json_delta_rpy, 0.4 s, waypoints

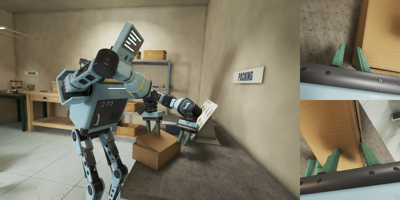R 467 5 106, 19 0 -98, -98 1 -19, 53. L 620 57 76, -3 -61 -79, -100 2 3, 26. Base. Camera 903 -655 391, -58 80 -12, 81 59 5

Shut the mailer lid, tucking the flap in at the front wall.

{"right": {"position": {"x": -1.5, "y": 0.2, "z": -1.9}, "rotation": {"roll": 0.0, "pitch": 3.0, "yaw": 0.0}}, "left": {"position": {"x": -0.5, "y": 0.1, "z": 0.5}, "rotation": {"roll": -0.1, "pitch": 0.1, "yaw": 0.0}, "grip": 0.24}, "base": {"forward": 0.0, "left": 0.1, "turn_left": 0.0}}
